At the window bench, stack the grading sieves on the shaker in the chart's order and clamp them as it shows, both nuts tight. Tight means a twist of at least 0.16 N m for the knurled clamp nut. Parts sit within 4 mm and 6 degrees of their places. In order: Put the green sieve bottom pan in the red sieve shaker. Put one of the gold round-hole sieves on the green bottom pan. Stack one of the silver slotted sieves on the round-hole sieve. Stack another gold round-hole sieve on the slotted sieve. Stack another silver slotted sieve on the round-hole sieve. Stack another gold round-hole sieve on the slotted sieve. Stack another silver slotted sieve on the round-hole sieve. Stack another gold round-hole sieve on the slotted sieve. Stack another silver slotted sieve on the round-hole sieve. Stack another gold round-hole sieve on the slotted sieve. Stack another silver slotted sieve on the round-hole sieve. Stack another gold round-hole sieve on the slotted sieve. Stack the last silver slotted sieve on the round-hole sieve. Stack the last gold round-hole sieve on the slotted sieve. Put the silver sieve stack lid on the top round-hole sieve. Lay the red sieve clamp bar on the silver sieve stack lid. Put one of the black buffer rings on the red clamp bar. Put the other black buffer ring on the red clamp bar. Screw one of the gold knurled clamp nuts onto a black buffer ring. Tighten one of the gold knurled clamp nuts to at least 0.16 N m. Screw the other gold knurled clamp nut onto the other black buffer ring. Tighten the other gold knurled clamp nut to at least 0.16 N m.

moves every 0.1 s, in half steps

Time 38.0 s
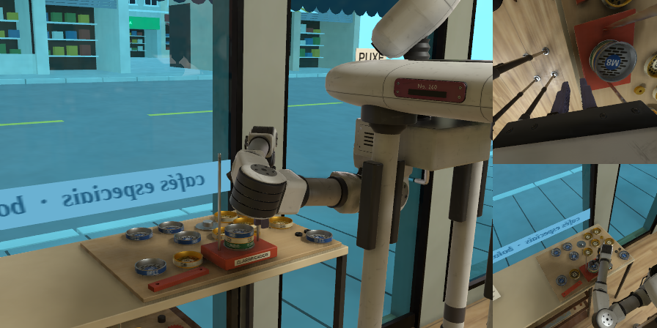C512 R512616581500600499442501581020e506568492

R502500500
hold
hold
B500497500
B499491500
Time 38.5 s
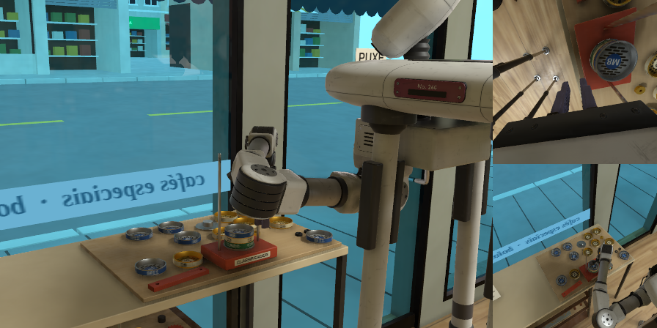C512 R513616581501600499442501581020e507568492

B499484500
B498477500
B498472500
B497467500
R500500500 B497463500
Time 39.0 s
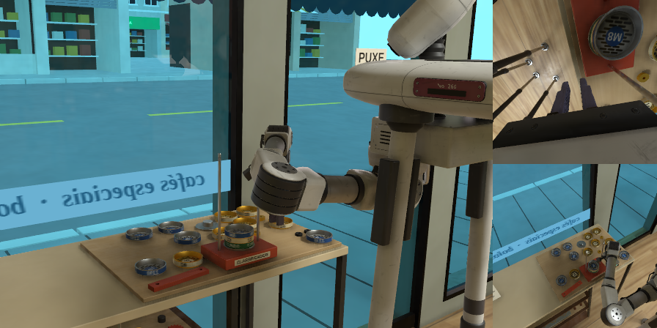C512 R525616588501600499442501581020e517568498

B497459501
B497457501
B497456500
B497457500
B497459500
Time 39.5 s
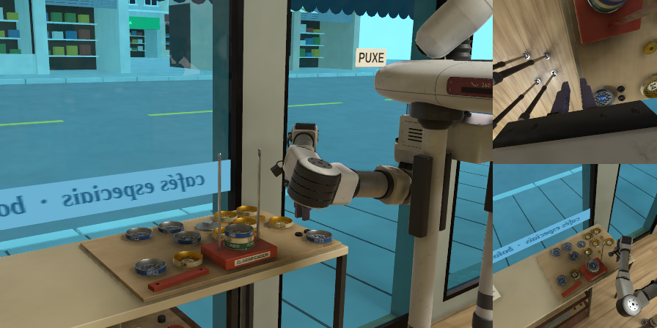C512 R543616599500600499442501581020e535568509

B497461500
B497464500
B497469500
B498475500
B499481500
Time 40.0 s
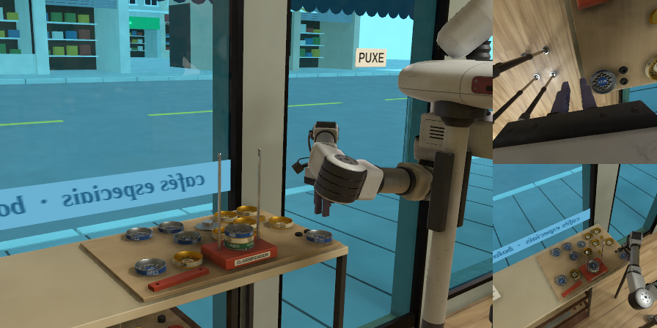C512 R557616607500600499442501581020e550568518

B499487501
B499493500
hold
hold
hold
